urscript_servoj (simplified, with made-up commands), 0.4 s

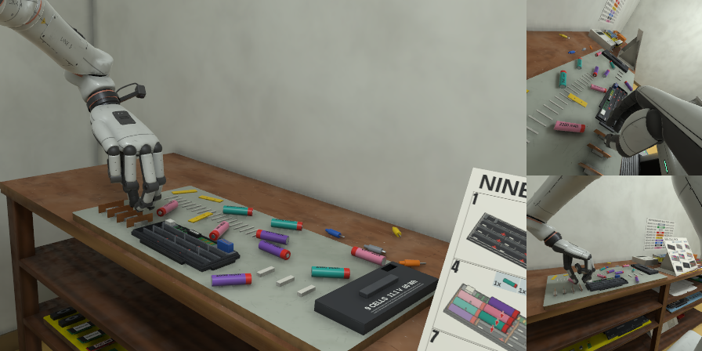R joints -33 26 90 -67 111 97, 555 162 70, -1 -6 -100, -7 -100 6, 15, tips 21 48 177, 33 85 178, 9 85 177, -14 57 94, -30 56 84. Torso joints 372. Base. Camera -110 -701 437, 74 61 -28, 64 -76 5
servoj([-0.5685, 0.4460, 1.5696, -1.1750, 1.9445, 1.6974])
rq_move(226)
set_thumb([0.021, 0.048, 0.177])
set_index([0.033, 0.085, 0.178])
set_middle([0.009, 0.085, 0.177])
set_ring([-0.014, 0.057, 0.094])
set_little([-0.030, 0.056, 0.084])
set_torso([0.372])
set_base([0.000, 0.000, 0.0000])

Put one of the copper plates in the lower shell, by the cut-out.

servoj([-0.5666, 0.4683, 1.6093, -1.1273, 1.8552, 1.7750])
set_thumb([0.022, 0.048, 0.177])
set_middle([0.009, 0.085, 0.178])
set_ring([-0.015, 0.057, 0.094])
set_little([-0.029, 0.055, 0.084])
set_base([0.000, 0.000, -0.0001])
